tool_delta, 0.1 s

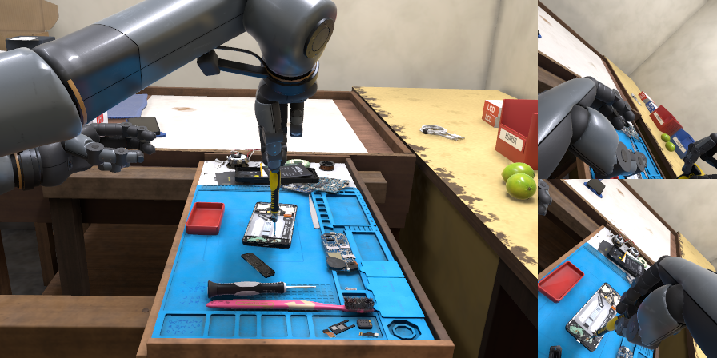R 13 216 646, 4 100 8, -3 -8 100, 4, tips 17 35 123, 24 55 125, 6 56 124, -14 43 56. L -179 221 686, 100 6 -5, -5 5 -100, 42, tips 17 -17 124, 26 -76 124, 6 -75 124, -13 -41 66. Camera 353, 1 36 93, 100 -3 0

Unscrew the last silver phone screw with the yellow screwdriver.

R523494495501498526496t501508497i500496498m500496498r500500500 L494529528500500500500t500500500i500500500m500500500r500500500
